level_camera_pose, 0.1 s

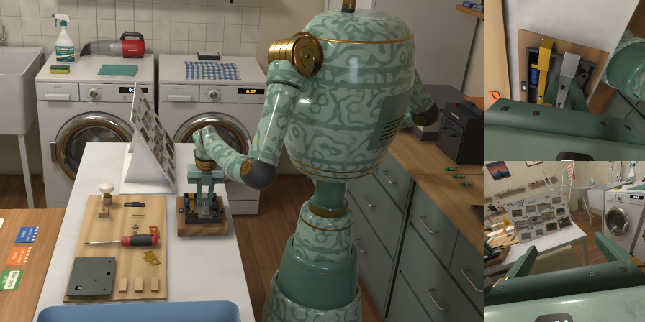R 247 714 2023, -98 14 10, 10 1 99, 110. L -63 860 1565, 0 100 0, 99 0 13, 22. Base. Camera 910, 3 41 91, 100 -6 0
R562679756402514510510501599110 L484715641500600500599500513022 B500500500

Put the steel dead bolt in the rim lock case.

L484715641500600500599500513000
